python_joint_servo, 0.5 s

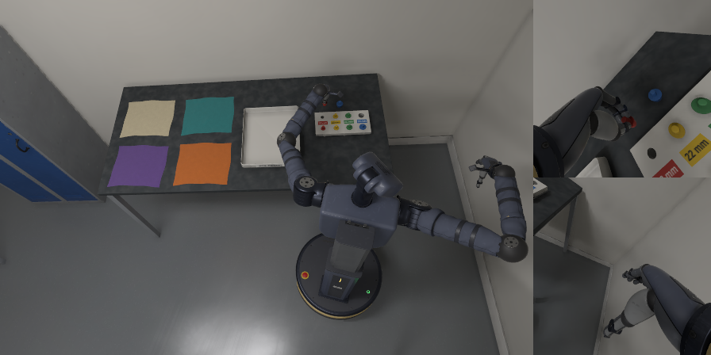R joints 43 124 -44 120 109 -45 7, 374 -483 225, 0 0 -100, 100 0 0, 96, tips 15 -12 123, 21 106 124, 4 106 125, -13 107 122, -28 104 102. L joints 70 32 -55 63 48 -69 25, 739 274 101, 1 1 -100, -100 -2 -1, 5, tips 16 -36 125, 24 -57 125, 6 -54 125, -10 -42 57, -22 -42 51. Torso joints 671. Base. Camera -574 76 1734, 42 21 -88, 27 -96 -9
right.servo_j([0.756, 2.169, -0.770, 2.103, 1.909, -0.784, 0.114])
right.gripper.move(0.096)
right.move_thumb(0.015, -0.012, 0.123)
right.move_index(0.021, 0.106, 0.124)
right.move_middle(0.004, 0.106, 0.125)
right.move_ring(-0.013, 0.107, 0.122)
right.move_little(-0.028, 0.104, 0.102)
left.servo_j([1.228, 0.558, -0.954, 1.098, 0.836, -1.202, 0.435])
left.gripper.move(0.005)
left.move_thumb(0.016, -0.036, 0.125)
left.move_index(0.024, -0.057, 0.125)
left.move_middle(0.006, -0.054, 0.125)
left.move_ring(-0.010, -0.042, 0.057)
left.move_little(-0.022, -0.042, 0.051)
torso.move(0.671)
base.move(0.000, 0.000, 0.000)

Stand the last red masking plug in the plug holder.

right.servo_j([0.756, 2.169, -0.768, 2.104, 1.909, -0.784, 0.116])
left.servo_j([1.112, 0.711, -0.933, 1.415, 0.842, -1.263, 0.544])
left.gripper.move(0.000)
left.move_thumb(0.016, -0.048, 0.120)
left.move_index(0.023, -0.050, 0.123)
left.move_middle(0.006, -0.046, 0.122)
left.move_ring(-0.011, -0.042, 0.056)
left.move_little(-0.021, -0.042, 0.051)
